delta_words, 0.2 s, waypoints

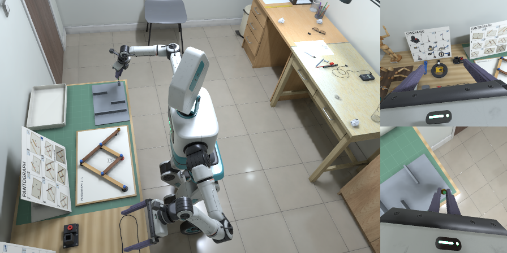R -383 1403 1519, -29 94 17, 49 0 87, 17. L -148 1132 369, -81 56 -15, -20 -4 98, 128. Base. Camera 1510, 7 78 62, 100 -8 0

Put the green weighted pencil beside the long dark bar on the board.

R right 9 up 19 near 65 ccw 1 close 17 B500500500
